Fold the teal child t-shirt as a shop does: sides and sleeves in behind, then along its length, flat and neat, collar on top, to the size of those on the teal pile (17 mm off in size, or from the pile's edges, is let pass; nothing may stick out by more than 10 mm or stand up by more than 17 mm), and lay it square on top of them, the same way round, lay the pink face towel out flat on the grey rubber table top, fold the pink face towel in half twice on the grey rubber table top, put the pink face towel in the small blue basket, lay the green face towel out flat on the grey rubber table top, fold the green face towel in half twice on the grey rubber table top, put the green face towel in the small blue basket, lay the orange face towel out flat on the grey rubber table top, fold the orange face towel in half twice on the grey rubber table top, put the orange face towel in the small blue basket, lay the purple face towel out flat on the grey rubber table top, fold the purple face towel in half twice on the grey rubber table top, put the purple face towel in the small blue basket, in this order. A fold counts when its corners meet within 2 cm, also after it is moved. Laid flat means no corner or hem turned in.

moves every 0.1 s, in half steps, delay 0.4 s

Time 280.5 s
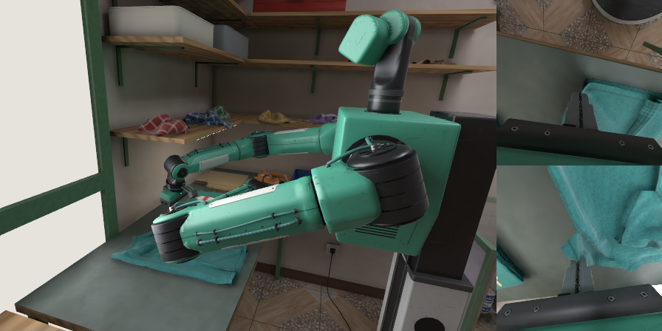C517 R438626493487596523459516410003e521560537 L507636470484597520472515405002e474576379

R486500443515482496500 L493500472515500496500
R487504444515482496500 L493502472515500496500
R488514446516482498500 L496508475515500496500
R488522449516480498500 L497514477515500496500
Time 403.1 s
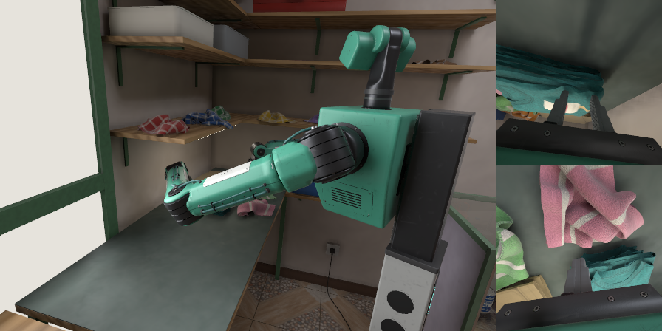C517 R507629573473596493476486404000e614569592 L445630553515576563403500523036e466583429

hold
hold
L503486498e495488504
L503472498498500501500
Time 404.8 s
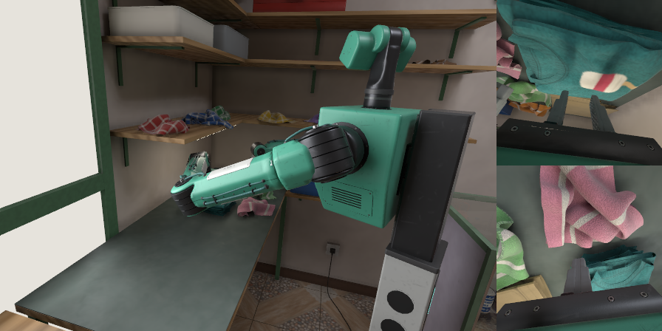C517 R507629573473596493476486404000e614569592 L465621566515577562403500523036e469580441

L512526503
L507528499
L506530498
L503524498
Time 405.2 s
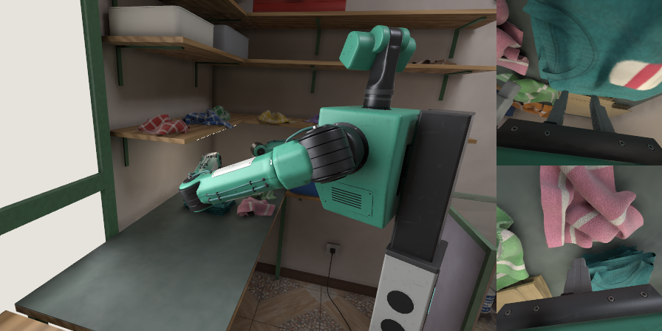C517 R507629573473596493476486404000e614569592 L477624576515577562403500523036e473581448

L500516497
L500508497
L500506497500502500500
hold
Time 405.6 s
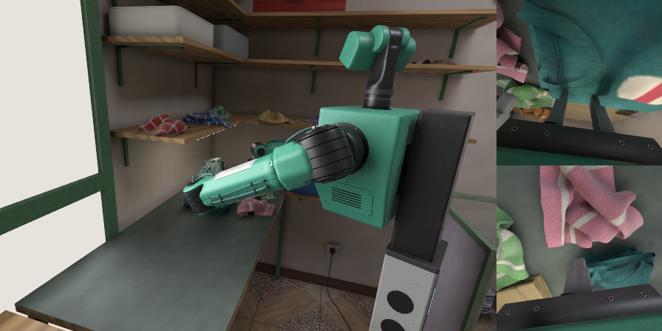C517 R507629573473596493476486404000e614569592 L479630577515577562403500523036e475584449

hold
hold
L502494496
L502482496
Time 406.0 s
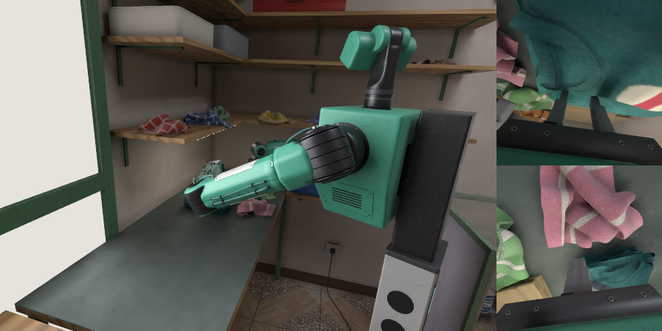C517 R507629573473596493476486404000e614569592 L479632577514577563403499524035e476585449

L499470496499498498500
L498460491
L496460482
L492466471502500499500
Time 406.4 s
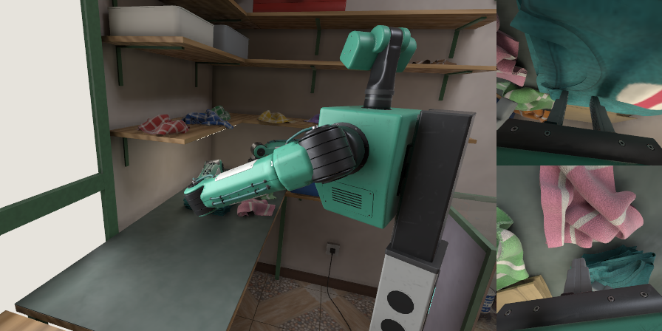C517 R507629573473596493476486404000e614569592 L479631577515577563403499524036e475585449

L484470454503500498500
L479474438e472492441
L473476420502500499500e468492423
L468480411503500500500e471496414
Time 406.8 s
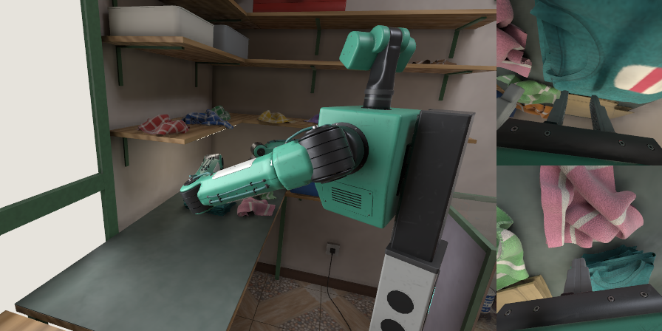C517 R507629573473596493476486404000e614569592 L479625575514577562403500523036e473583447

L473488422
L481492444502502499500
L492496471
L498498491
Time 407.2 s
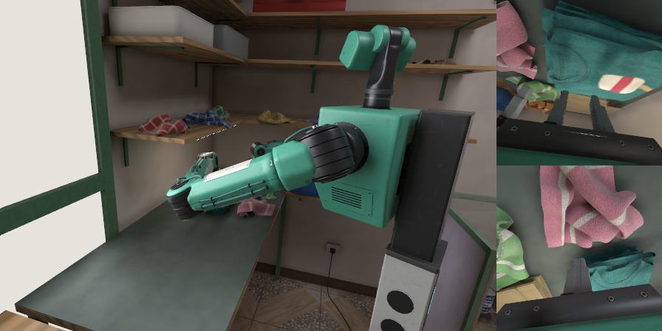C517 R507629573473596493476486404000e614569592 L473619559515576564403500522036e467581434

L502498499
hold
hold
Re497526490
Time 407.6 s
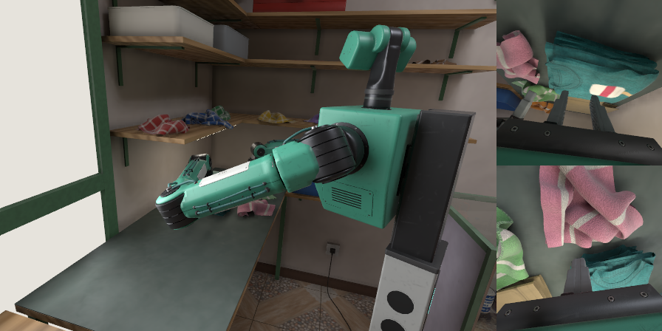C517 R507629573473596493476486404000e614569592 L470617549516575565403500523036e463581421

Re500552480
Re498562474
R502500499e498562471
Re495562468
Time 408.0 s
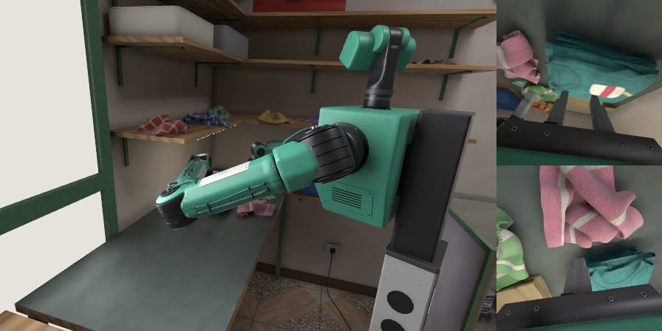C517 R507629573473596493476486404000e614569592 L470617549516575564403500523036e463581421

Re493560465
Re491558462
Re490546467
hold
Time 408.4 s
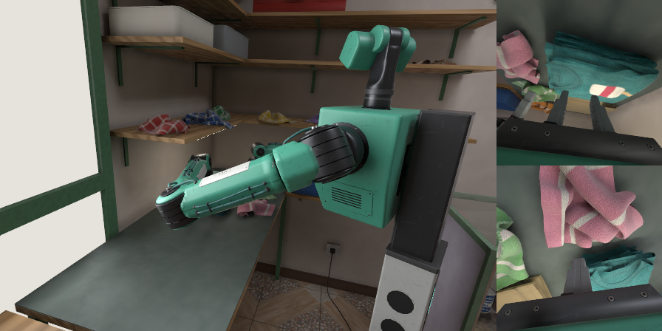C517 R507629573473596492476486404000e615581587 L470617549516575564403500523036e463581421

R502498499
L502498499
hold
hold
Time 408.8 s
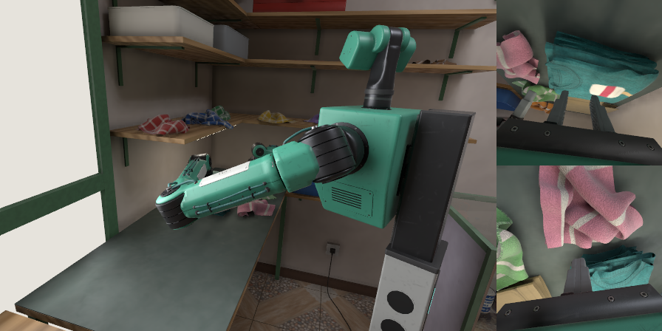C517 R507629573473596492476486404000e614593580 L470617549516575564403500523036e463581421

R506492495502500499510 L501496492498500507500
R511486489503500498509 L502494483494500515504
R515482483506502498500 L503488475490502523500
R518480481506502498504 L504488469487502528503
R521482478505502496500 L504488466485502529500
R522484480506502495506 L504488466483502531500
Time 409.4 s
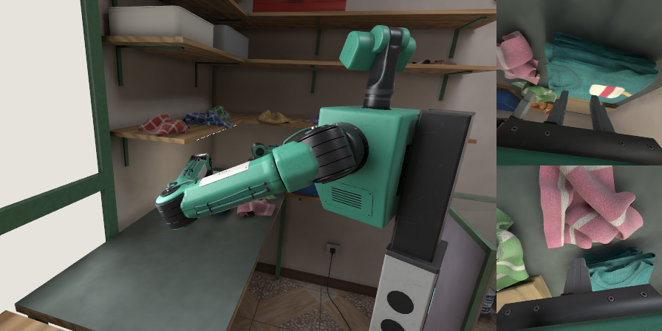C517 R507629572473596493476486404001e614593580 L470617549514576564403499523036e463580421

R522488480506502495500 L505488464483502531500
R522490480505502496505 L506488462485500529505
R524492479505502496500 L506488462485500529500
R524492479508502497506 L507488464486502531500
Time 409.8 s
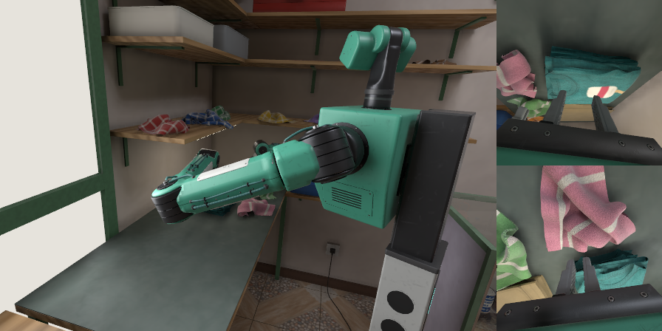C517 R511625569475597497474491404013e615593580 L470615543499582557405482525043e461576419

R524496479508500497500 L509490463486502531500e493476508
R527498479505500496500 L511488461487500528504
R527500479503502498500 L513490462497490515500
R527502479503504498500 L516492462510478500500
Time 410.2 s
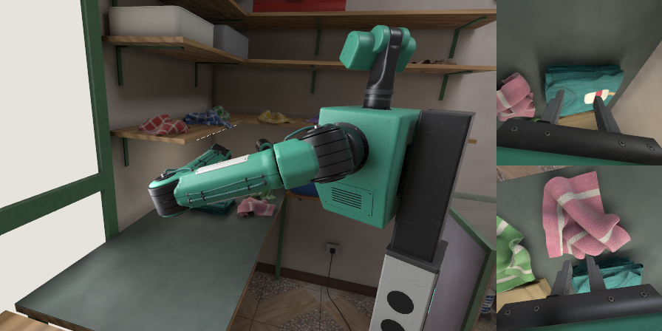C517 R516623564478598502472496404024e617592581 L471613535480586547411464529048e459571419

R527504476503504498500 L518492461518472494500
R527508476502502496503 L519490460518472494504
R528514478502502496500 L519490460518472494500
R531516478503502498500 L521492458518472494500
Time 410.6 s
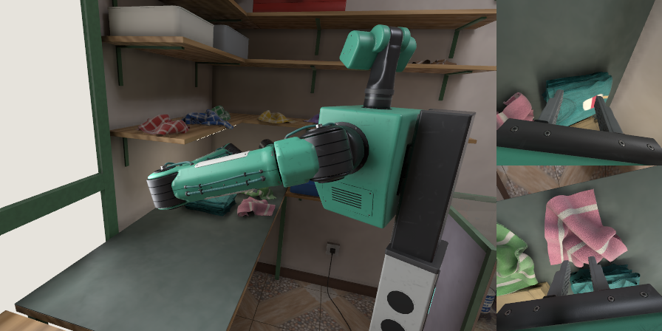C517 R520623561480598506472500404030e619593581 L473611528464584540419450532052e458568419

R531518478503502498500 L524492459518472494500
R531522478503502498500 L524492456518472494503
R533526477503502498500 L524494456518472494500
R533526477502502496503 L524494456518474494500e508518474
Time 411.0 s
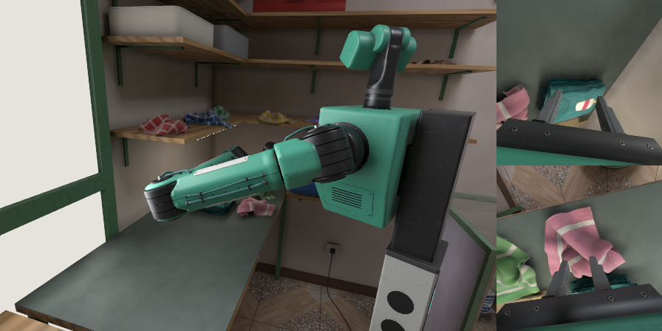C517 R527625555483598509469503405033e622595580 L477609518458580542413451505056e459572412

R526522485 L520496464514480495500e505512481
R519514488502502499500 L514498476509486495500
R511508494 L507498489
hold
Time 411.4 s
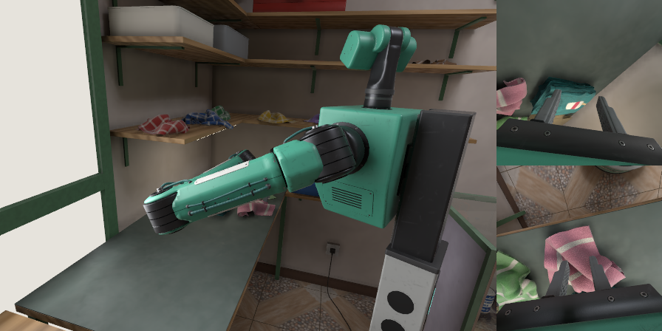C517 R534630551484598511468506405033e626598579 L482608509453576544412457480059e461578406

L502498499500500500500
hold
R500498497500498500497
R502504493500494500497
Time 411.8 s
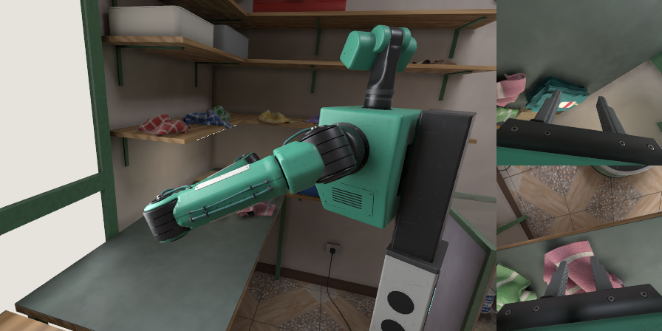C517 R538634548486598513467507406036e629599578 L484608503450574544414462467059e462580402

R503512490502488499500
R503520490502480499500
R501526489503476500497
R504532492501482502500
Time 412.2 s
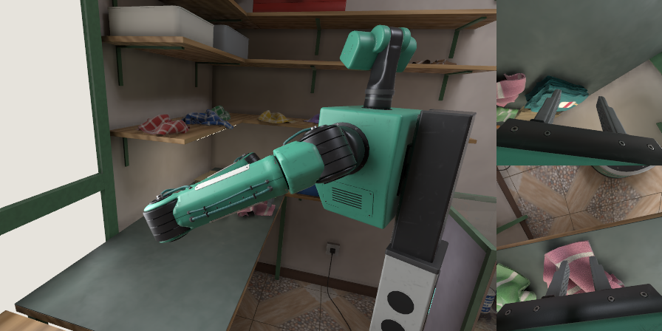C517 R538634548486598512468507406033e629599578 L484608503450574544414462467059e462580402

R504534495500488500500
R503528498
R502520499
R502510499
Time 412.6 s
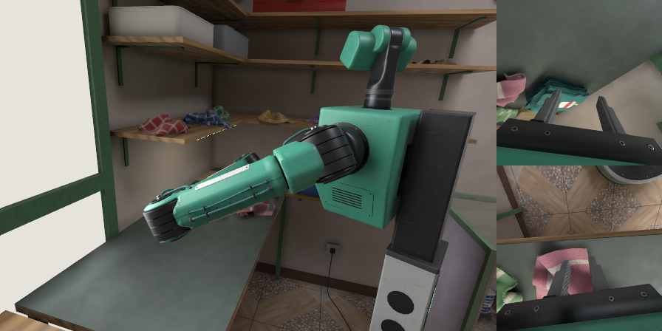C517 R538638546485598512480509402030e630600578 L484608503450574544414462467059e462580402

hold
hold
hold
R502500499
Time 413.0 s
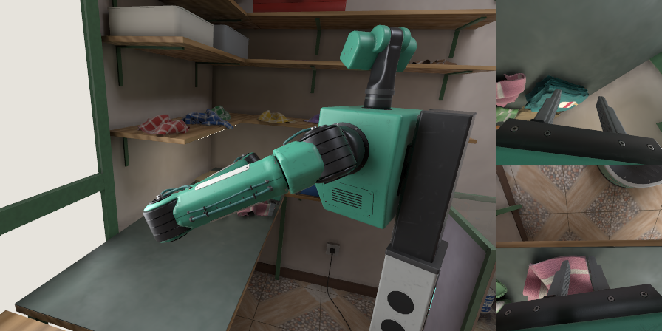C517 R538645546484598511486509401030e632601577 L484608503450574544414462467059e462580402

R500502500
R500502500
R502502499
R502504499
hold
R500502500
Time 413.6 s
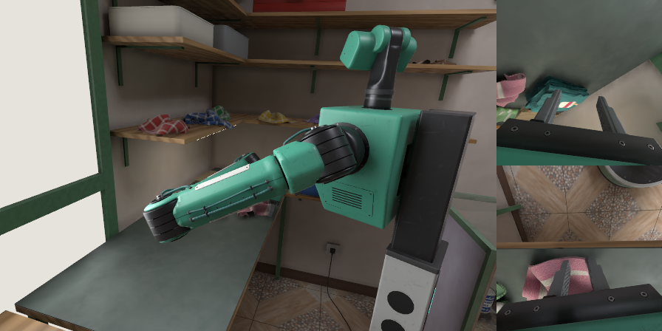C517 R538646546484598511485509401030e632601576 L484608503450574544414462467059e462580402

R500502500
R502502499
hold
hold
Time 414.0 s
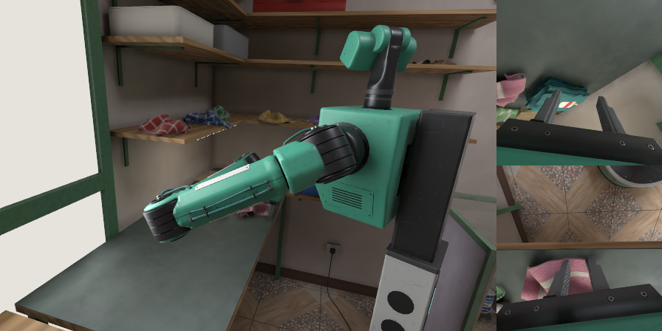C517 R538647546484598511485509401030e632601576 L484608503450574544414462467059e462580402

R500502500500500500492
R501502502
R502502506500500500490
R503502508
R503502508501500502492
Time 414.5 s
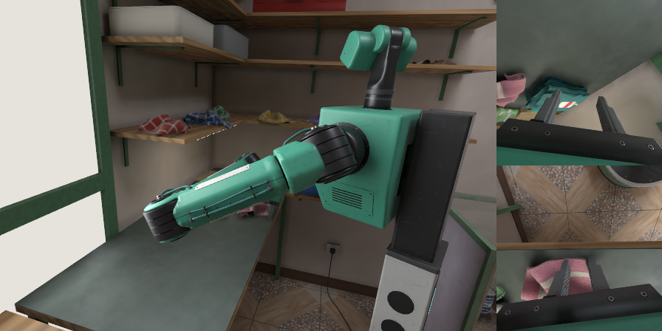C517 R538647546484598511485509401030e632601576 L485608503450574544414462467059e462580402

R503502510
R503504508500500500497
R503504510
R503502508
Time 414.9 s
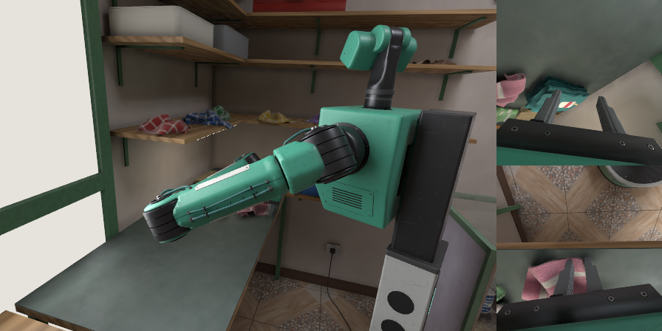C517 R538647547484598511485508401011e633601576 L484608503450574544414462467059e462580402

hold
hold
R504504505
hold
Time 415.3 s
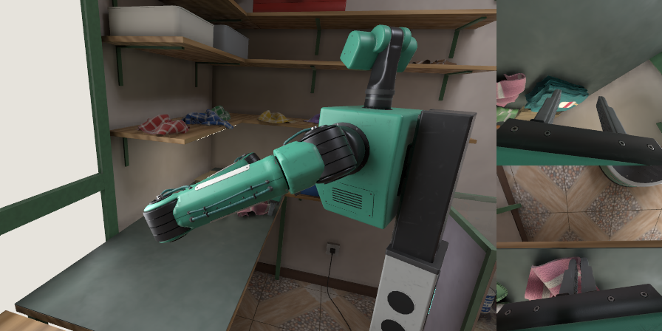C517 R538647548484598511486508401007e633601577 L484608503450574544414462467059e462580402

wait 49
R501488504
R501472504
R498456501500500503495
R497442500498500504500 L503498498
R497434500498500504500
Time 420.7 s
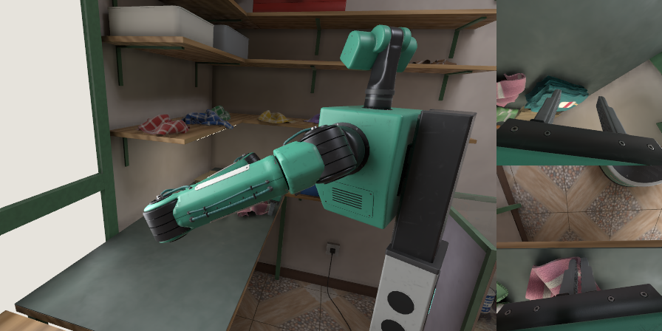C517 R538647548484598510486508401006e634600577 L484608503450574544414462467059e462580402

R496432498498500504500
R492432499502492506500
R489428499509482508500
R488424494511478511500
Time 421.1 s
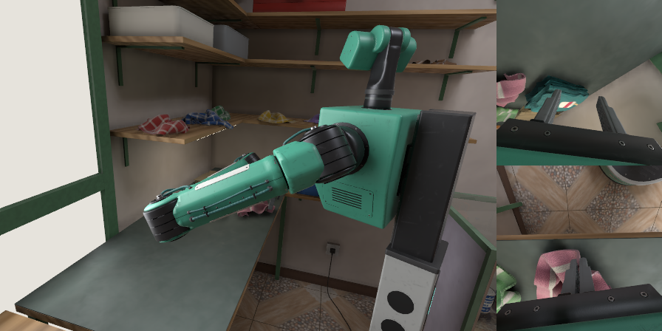C517 R538638549483598510485508401003e633598579 L485608503450574544414462467059e462580403

R485422491513476510500
R483422491513474510500
R480422488514472512500
R481424485514474512500
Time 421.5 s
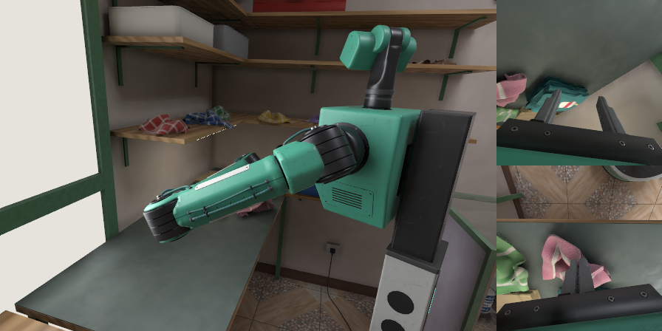C517 R536623549477597511492509401003e630594582 L485608503450574544414462467059e462580402

R481426482516476511500
R478430482521482511500
R477432480524486512500e450460511
R476432476525486513500e449438517
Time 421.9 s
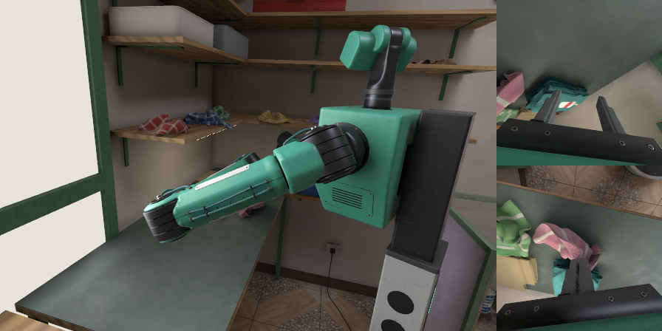C517 R532606547467593515509519402003e624587586 L485608503450574544414462467059e462580402

R476436473524488512500e447434513
R482450476520490510500e457440510
R486466483515492506500e473450511
R494482492e486470505
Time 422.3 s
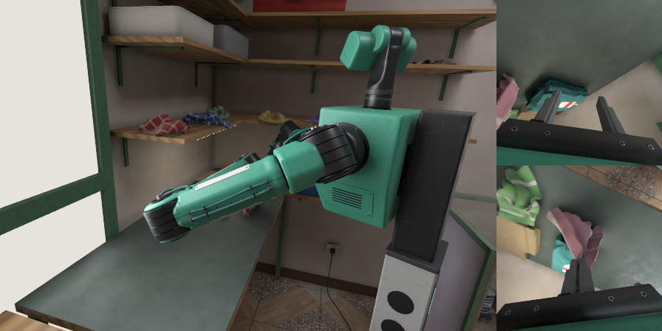C517 R528593544457588522520533408003e615580588 L485608503450574544414462467059e462580402

R500492497501500502500e497488502
hold
hold
hold
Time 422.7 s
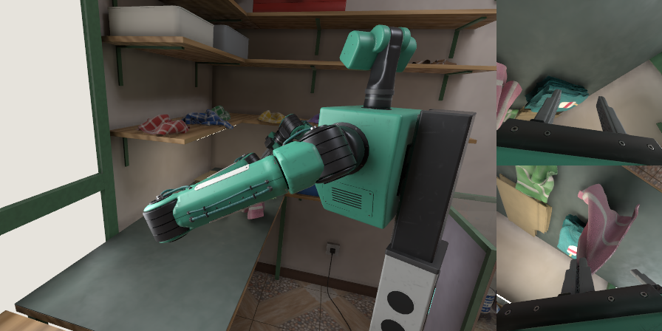C517 R523581539449580532525549416003e606566590 L485608503450574544414462467059e462580402

hold
hold
hold
hold
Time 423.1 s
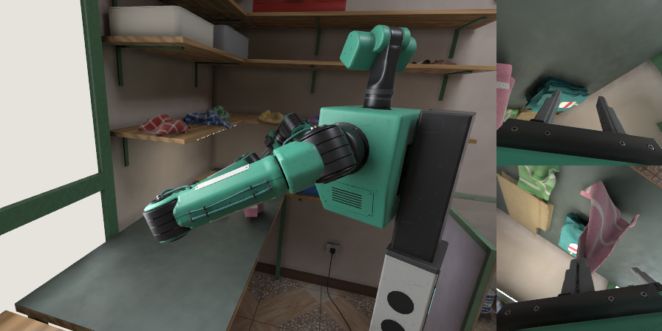C517 R522579539448579533525551417003e605565591 L485608503450574544414462467059e462580402

hold
hold
hold
hold
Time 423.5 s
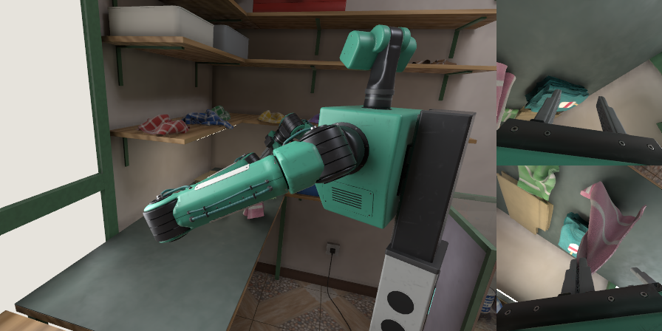C517 R522579539448579533525551417003e605565591 L485608503450574544414462467059e462580402

hold
hold
hold
hold
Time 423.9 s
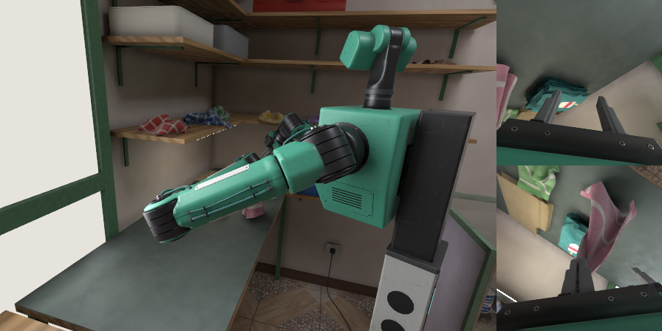C517 R522579539448579533525551417003e605565591 L485608503450574544414462467059e462580402

hold
hold
hold
hold
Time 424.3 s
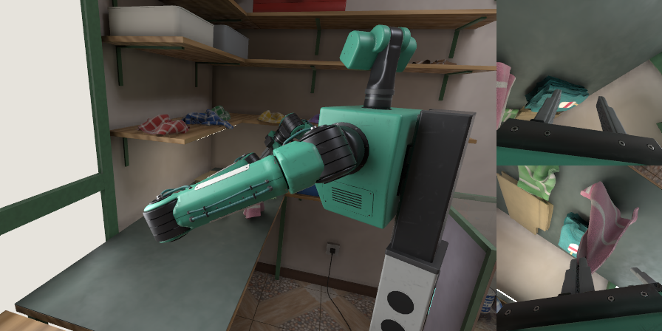C517 R522580539448579533525551417003e605565591 L485608503450574544414462467059e462580402

hold
hold
hold
hold
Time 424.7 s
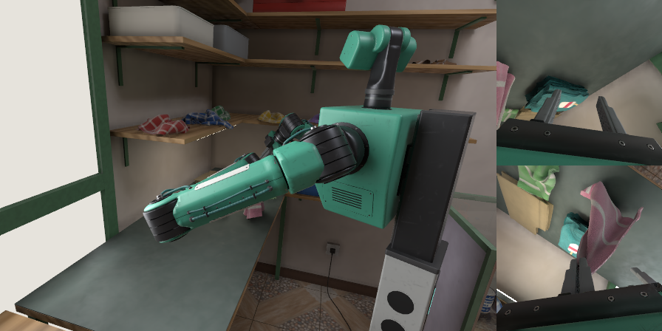C517 R522580539448579533525551417003e605565591 L485608503450574544414462467059e462580402

hold
hold
hold
hold
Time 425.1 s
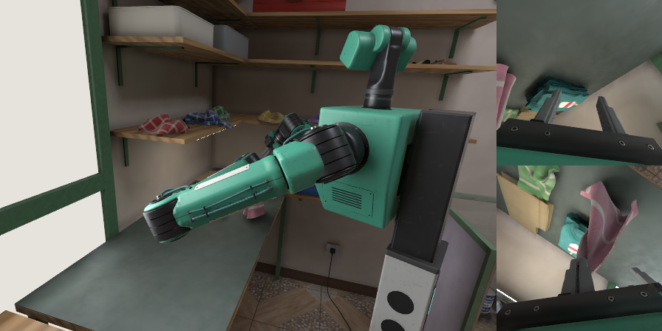C517 R522580539448579533525551417003e605565591 L485608503450574544414462467059e462580402

hold
hold
B500500502
B500501512
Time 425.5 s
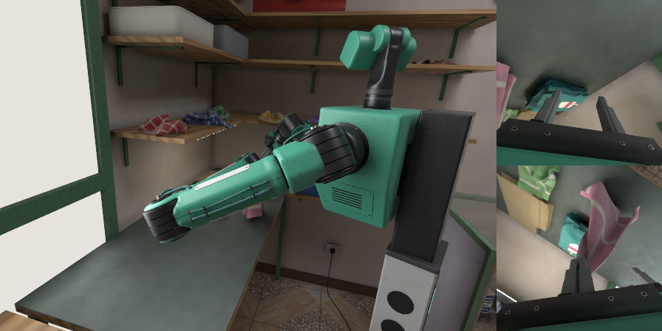C517 R522580539448579533525551417003e605565591 L485608503450574544414462467059e462580402

B499503528
B498505544
B498506556
B498506564
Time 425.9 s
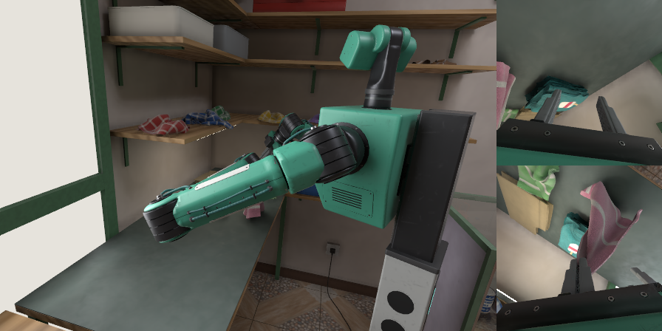C517 R522580538448579532525551417003e605565591 L484608503450574544414462467059e462580402

B497506567
B497506566
B498506561
B498505551
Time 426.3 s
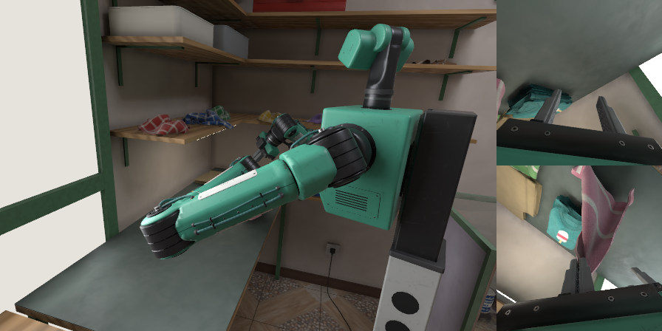C517 R513580529445579527533550420003e586565588 L479608490446574539417462458059e467580383

B499504537
B500502521
hold
hold
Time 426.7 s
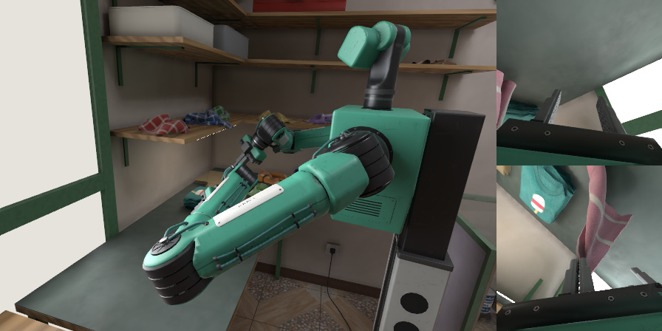C517 R496579505440579516548551428003e556565578 L471608460439574528427462443059e480580354

hold
hold
hold
hold
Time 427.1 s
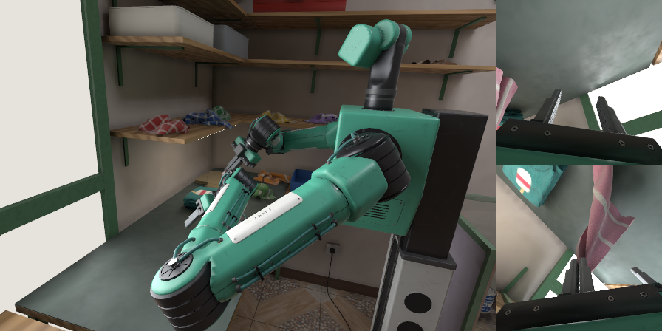C517 R490579492439579510555551433003e546565573 L469608445437574522433462436059e487580344

hold
hold
hold
R503496500
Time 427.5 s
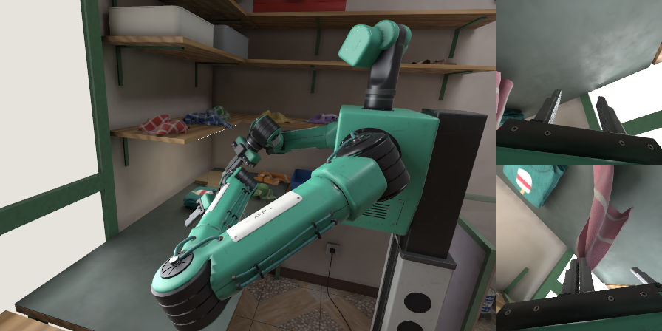C517 R490579493439579510554551433003e546565573 L469608446437574522433462436059e486580344

R503490500e501492502 Le502496499
R502484499e500486500 L503500500e504492499
R502478499e500480500 Le506488498
R504474499e501476502 Le508484497
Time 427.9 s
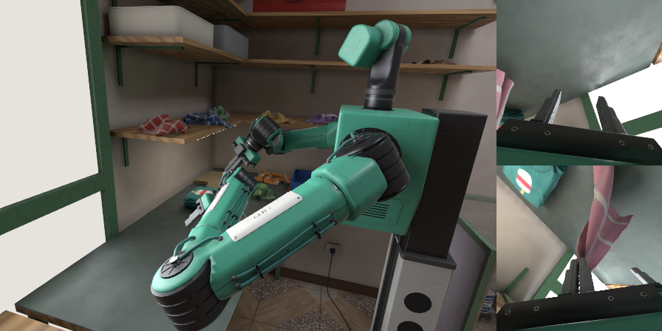C517 R490580493439579510554551433003e546565573 L469608446437574522433462436059e486580344

R503470500e503472500 L502500499e508482497
R503468500e501470502 Le509480495
R502464499e501466502 Le510478497
R502460499e500462500 Le510476497
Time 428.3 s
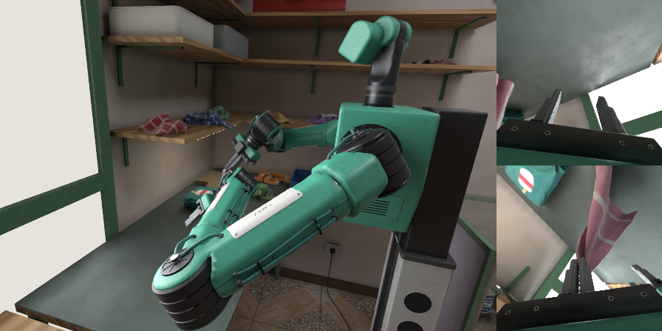C517 R490577493439579510554551433003e546562573 L469608446437574522433462436059e487578344

R503458500e500460500 Le510476497
R503456500e500460500 Le510476497
R503454500e500460500 Le510474500
R502456499e500458500 Le510474500
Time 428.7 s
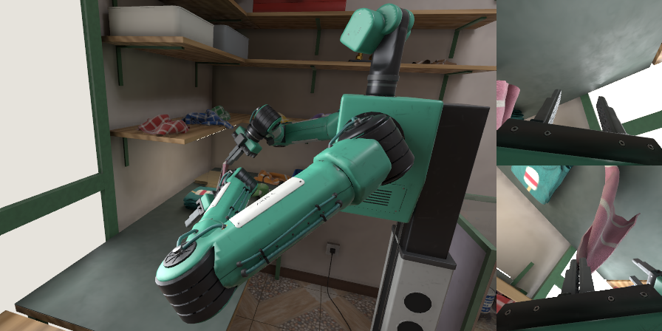C517 R490569493439579510554551433003e546555573 L469608446437574522433462436059e489574343

R503458498e500458500 L504498499e510474500
R504460499e501460502 Le510474500
R503462500e503464500 Le508474501
R503464500e503466500 Le508474501
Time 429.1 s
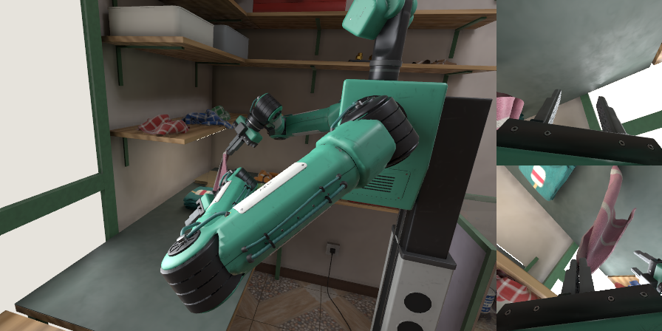C517 R490560493439579510554551433003e546546573 L468608446437574522433462436059e491568342

R502468499e503468500 Le507476502
R502474499e501474502 Le504480502
R503478500e501480502 L502496499e504486502
R503482500e501486502 Le504490502
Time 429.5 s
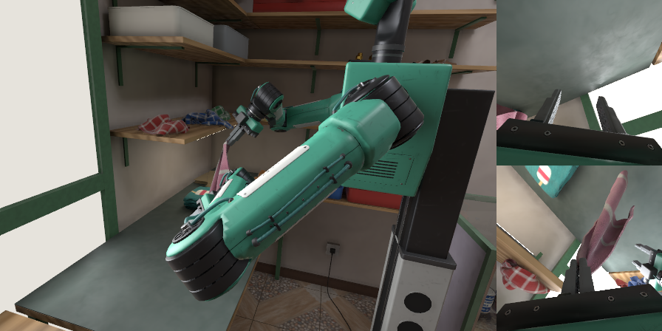C517 R490551493439579510554551433003e546537573 L469608446437574522433462436059e494563342

R503488500e501490502
L503498500
hold
hold
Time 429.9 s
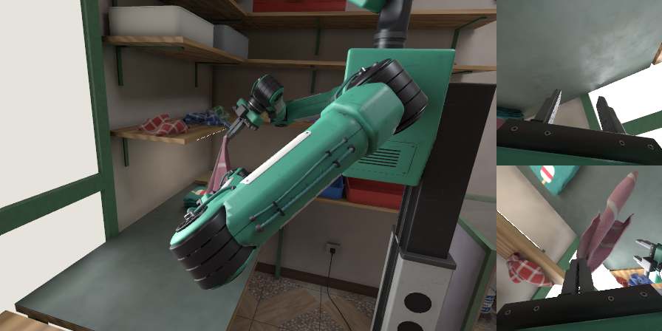C517 R490546493439579510554551433003e546531573 L469608446437574522433462436059e495558342

hold
hold
hold
R499496496506496501500 L504498495501502502500
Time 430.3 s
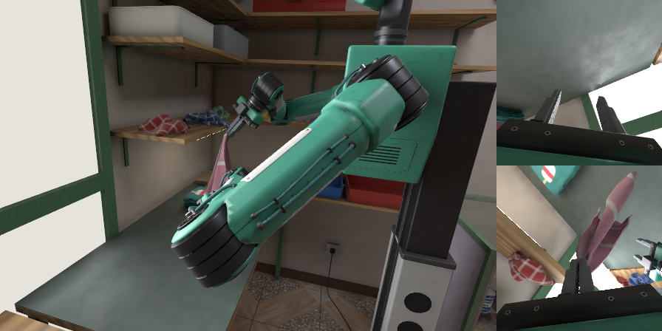C517 R490545493439579510554551433003e546530573 L469608446437574522433462436059e495558342

R494496489512490503500 L505498491502506503500
R491498485519486505500 L508498484504510505500
R488498481525482506500 L508496481504510505500
R487496480526482505500 L510496480503510508500
